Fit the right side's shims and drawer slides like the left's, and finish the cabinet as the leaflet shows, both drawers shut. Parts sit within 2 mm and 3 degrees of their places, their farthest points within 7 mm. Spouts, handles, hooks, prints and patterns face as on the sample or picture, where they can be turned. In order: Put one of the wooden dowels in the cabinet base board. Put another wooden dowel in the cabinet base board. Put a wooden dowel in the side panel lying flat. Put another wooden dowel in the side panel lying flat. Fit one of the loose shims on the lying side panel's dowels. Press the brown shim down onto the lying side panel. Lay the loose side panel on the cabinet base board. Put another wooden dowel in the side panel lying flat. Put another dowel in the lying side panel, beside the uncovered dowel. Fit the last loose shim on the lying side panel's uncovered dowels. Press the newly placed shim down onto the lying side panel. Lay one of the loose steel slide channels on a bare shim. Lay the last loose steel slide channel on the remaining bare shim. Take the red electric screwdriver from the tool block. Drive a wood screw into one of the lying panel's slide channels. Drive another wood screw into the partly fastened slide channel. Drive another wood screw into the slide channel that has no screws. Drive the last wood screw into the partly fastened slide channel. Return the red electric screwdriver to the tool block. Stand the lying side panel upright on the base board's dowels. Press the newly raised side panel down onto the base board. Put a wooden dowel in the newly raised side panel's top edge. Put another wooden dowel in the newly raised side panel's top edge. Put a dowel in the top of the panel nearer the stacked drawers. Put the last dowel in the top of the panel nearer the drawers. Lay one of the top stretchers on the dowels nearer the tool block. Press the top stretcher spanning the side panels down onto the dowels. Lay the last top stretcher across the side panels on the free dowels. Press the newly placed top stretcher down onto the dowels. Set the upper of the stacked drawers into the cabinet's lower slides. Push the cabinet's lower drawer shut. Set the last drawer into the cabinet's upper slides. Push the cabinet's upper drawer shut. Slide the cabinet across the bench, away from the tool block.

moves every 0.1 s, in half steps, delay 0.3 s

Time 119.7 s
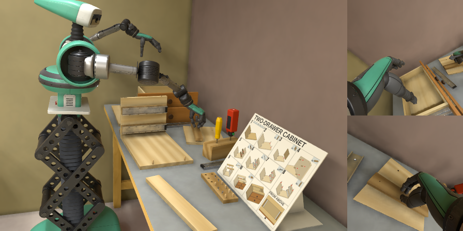C516 R541639685500600500600500502007t515536623i524559625m506558624r490541561l479540556e473559619 L469552758530595490408526472096t515512623i521394624m504394625r487393622l472396602e357547780

R500516510r500500502
R502522499r500500502
R499526498l500499501
R497530500
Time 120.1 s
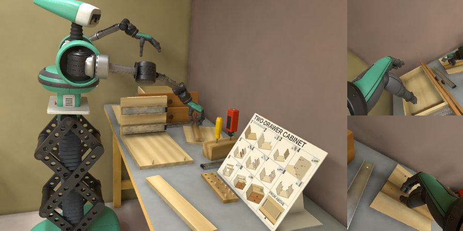C516 R540639694501600500600499502011t515534624i524560625m506560625r490540565l479540558e470562627 L468552758530595490408526472096t515512623i521394624m504394625r487393622l472396602e357547780

R499538498
R499538498
hold
Rt501499501
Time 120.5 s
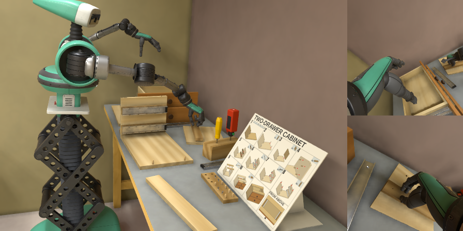C516 R541641694501600501600499502011t514534624i524560625m506560625r490540566l478539560e469564628 L467551757530595490408527472096t515512623i521394624m504394625r487393622l472396602e357547780

Rm500501501
Rt502499501
Ri500501501
R499528498
